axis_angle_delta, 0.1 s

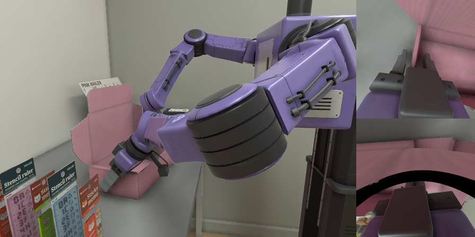R 473 -76 15, 1 0 -100, -9 -100 0, 6. L 536 158 37, 63 -11 -77, -20 -98 -3, 46. Base. Camera 266 736 358, 14 -96 -23, -99 -14 -1

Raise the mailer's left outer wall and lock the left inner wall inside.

right position: 0.1 -0.3 -1.1; rotation: -0.04 0.87 0.49 0.6; gripper: 0.0
left position: 0.8 0.3 0.4; rotation: -0.90 -0.43 0.06 2.0
base: 0.0 0.0 0.0
